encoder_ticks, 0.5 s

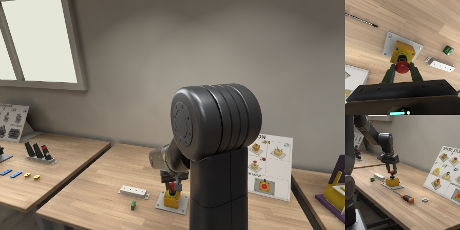R joints -47 22 102 -5 39 13, 421 280 102, 23 18 -96, -61 79 0, 38. Torso joints 416. Base. Camera -85 41 639, 85 40 -34, 43 -90 0
1509,2293,3214,1996,2494,2191,38,416,0,0,2048

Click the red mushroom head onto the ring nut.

1509,2307,3224,1994,2471,2194,28,415,0,0,2048
